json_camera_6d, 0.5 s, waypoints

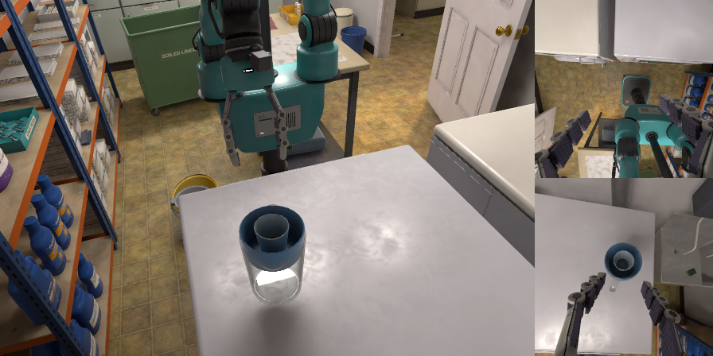R -16 -44 675, 13 97 21, -98 15 -9, 67. L 292 -483 947, 7 77 63, -85 37 -37, 116. Camera 664, -7 -77 -63
{"right": {"position": [-0.016, -0.044, 0.675], "rotation": [0.118, 0.190, -0.975, -0.984, 0.152, -0.089], "gripper": 0.067}, "left": {"position": [0.292, -0.483, 0.947], "rotation": [0.519, 0.514, -0.683, -0.852, 0.372, -0.367], "gripper": 0.116}}

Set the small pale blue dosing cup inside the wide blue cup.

{"right": {"position": [-0.021, -0.061, 0.681], "rotation": [0.118, 0.193, -0.974, -0.984, 0.152, -0.089], "gripper": 0.067}, "left": {"position": [0.292, -0.482, 0.946], "rotation": [0.511, 0.516, -0.688, -0.858, 0.363, -0.365], "gripper": 0.116}}
